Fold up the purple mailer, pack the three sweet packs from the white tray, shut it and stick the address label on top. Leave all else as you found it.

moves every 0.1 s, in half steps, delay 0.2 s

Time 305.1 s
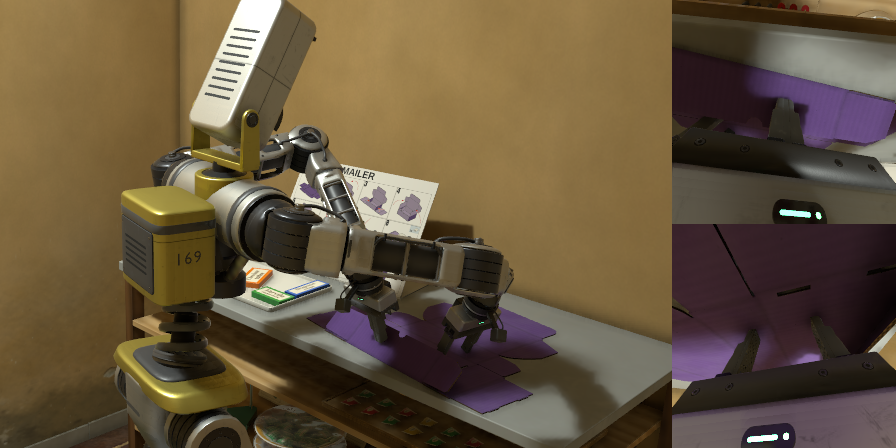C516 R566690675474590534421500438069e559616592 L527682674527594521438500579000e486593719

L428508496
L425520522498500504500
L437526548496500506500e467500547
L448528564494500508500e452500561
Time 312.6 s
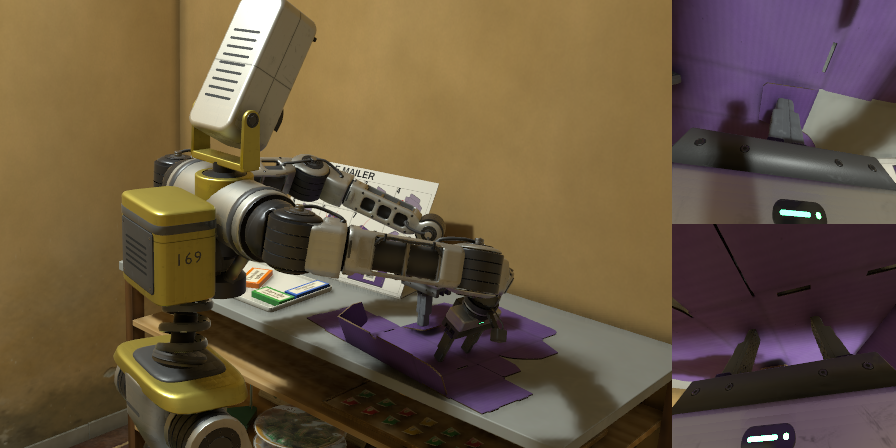C516 R566690675474590534421500438069e559616592 L555689708500600500438500579000e487610718

R507458456496474486480 L475424529
R510464432497456480500 L463416525
R513486414495446476481 L464432511496482502511e467446535
R515492410493446474500 L474458485490450502500e477464521
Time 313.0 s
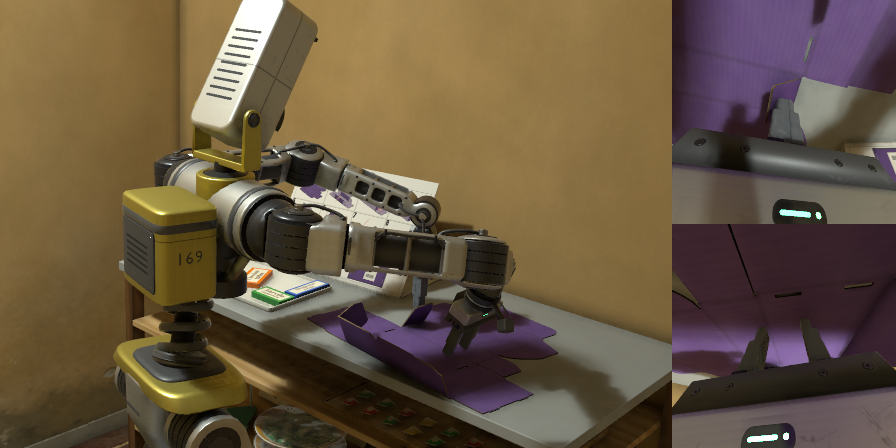C516 R567684665477594526436505424043e560610585 L549675714501600500438501579000e481600727

R513492410493444474484 L481482465486426502512e486480514
R509494410493442474500 L485496460484414504500e488486510
R499500412495440472494 L487504458484410504512
R483504413497436470500 L489504456484410502500
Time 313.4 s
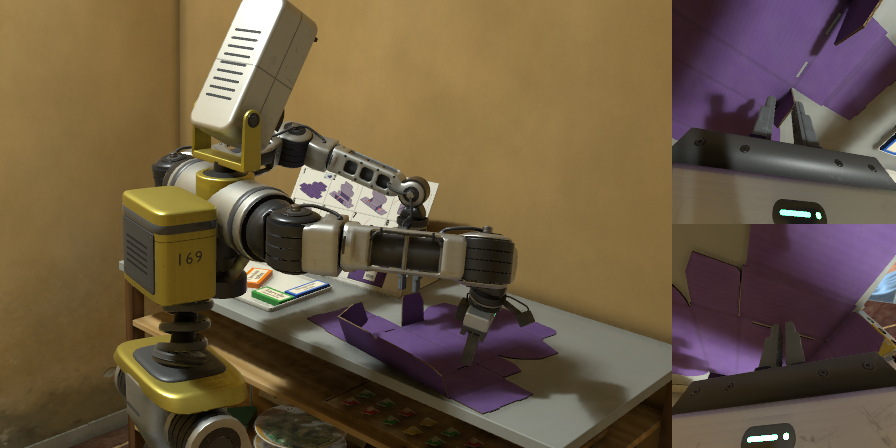C516 R570683645488598514476511404006e559605572 L545669708502600491408505539023e477594731

R467508417497432468500 L489504456482410501512
R456510423497430466500 L489504458482410501500
R452514433499432468500 L489516458480418501508
R450516444499436470500 L487536458478432497500e490502510
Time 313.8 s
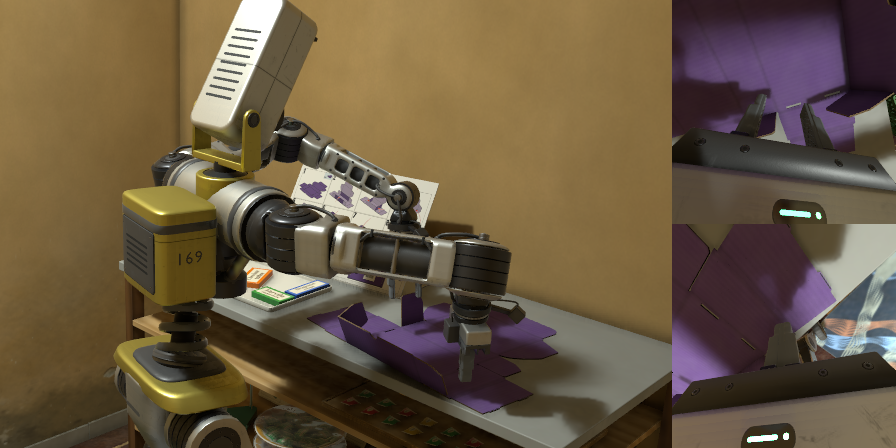C516 R564684627507599511530508405000e552604554 L542670698510598482405505470047e474591733

R451518474499452478500 L487558464476454491500e488520516
R457520519500478490500 L487572470474480487500e487544520
R471518535500494498500 L491562480480496487500
R485508522 L496530494
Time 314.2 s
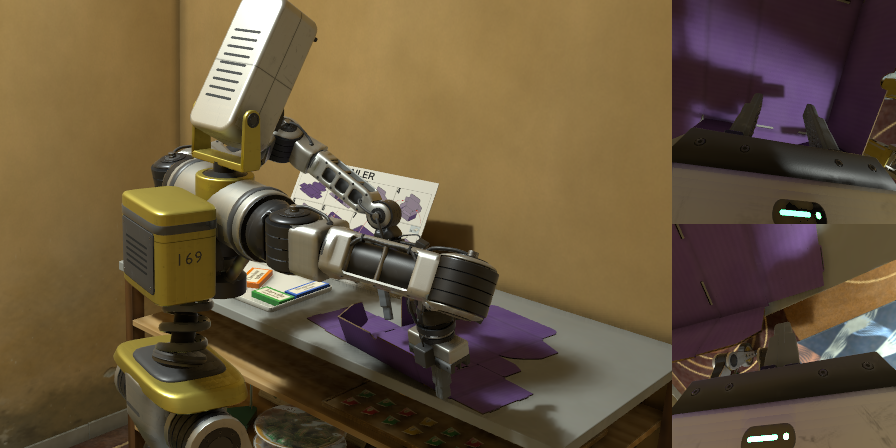C516 R553688621519597515561501421000e548606547 L539681689524592470421500438055e471596737

R496500504
R500500498 L500498500500500500500
hold
hold
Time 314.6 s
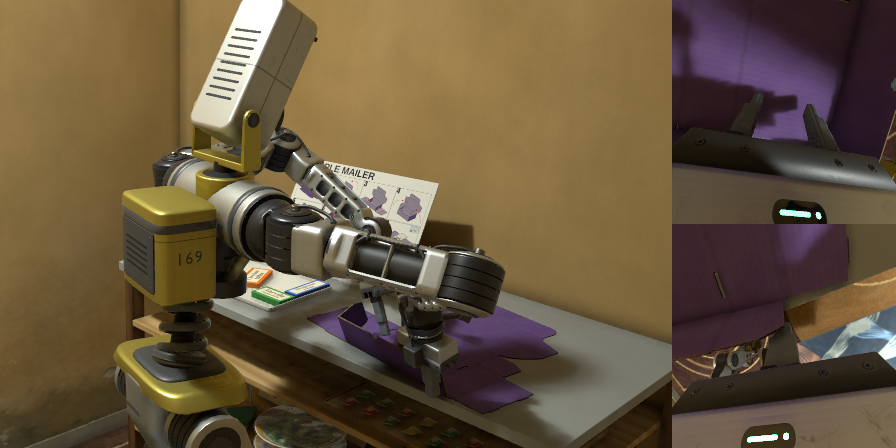C516 R551689624519597515562500421000e550607550 L539685689527591467421500438055e470599738

hold
L498500498
hold
hold
hold
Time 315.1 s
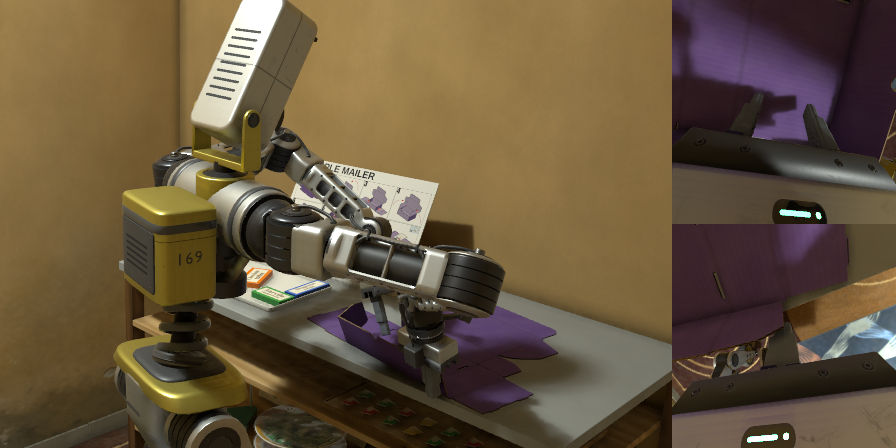C516 R551689624519597515562501421000e550607550 L539685688526591467421500438055e470598738

R500502508 L498522500
R499502518e513494522 L498542498
R499502522 L500542498
R503502522 L500530500
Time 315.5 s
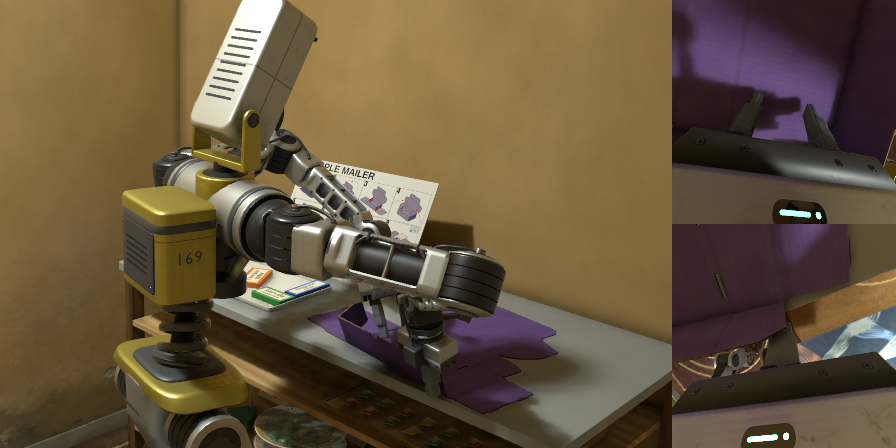C516 R551689626519597515562501421000e552607552 L538689688526590467421500438055e471601737

R521498527 L500524500
R541494535500500500500
R543490545
R532488553
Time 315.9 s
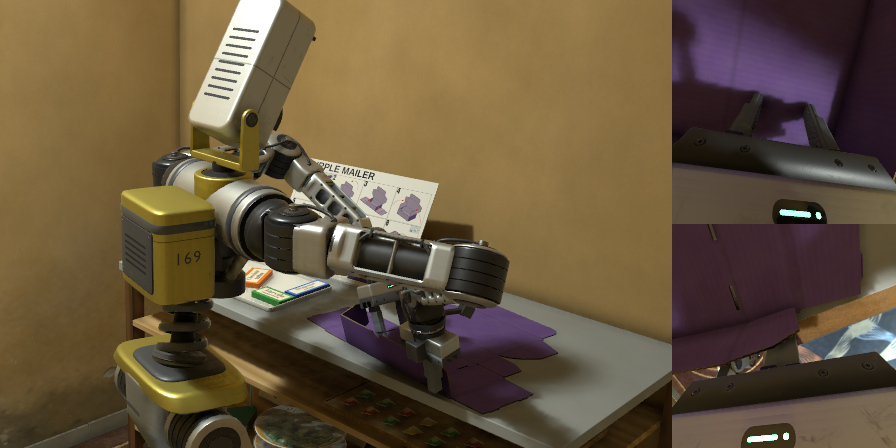C516 R555688632519597515562500421000e554606558 L539690688527590466421500438055e471602737

R518488559
R504490560
R488494560
R476498555
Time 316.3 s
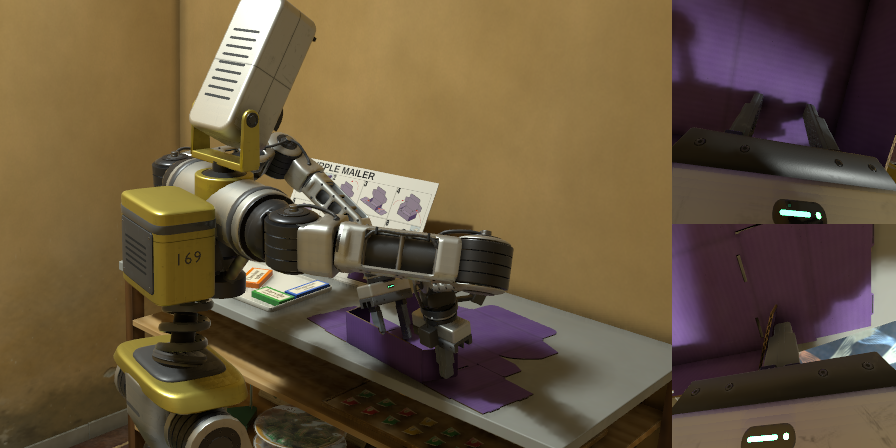C516 R559686644519597515562500421000e558605570 L539690688527590466421500438055e471602737

R463502547e508500556
R453506537e504502552
R445510520e503504540
R446510508e501510526
